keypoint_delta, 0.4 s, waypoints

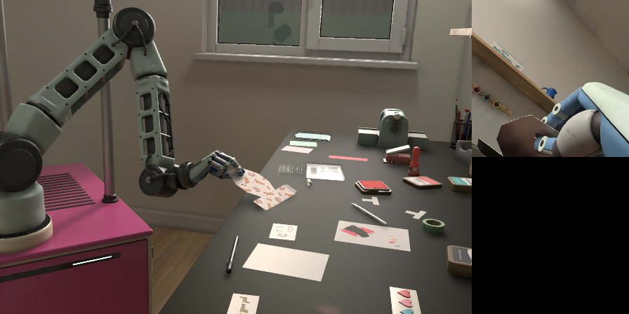R 17 341 1138, 91 29 -28, 25 -95 -17, 0, tips 13 33 104, 20 42 105, 5 41 105, -8 34 54, -17 33 49. Camera 391, 1 26 97, 100 -3 0

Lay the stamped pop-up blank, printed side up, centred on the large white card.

R507450441498510508502501506t501511496i498495498m499494497r500500497l500500498
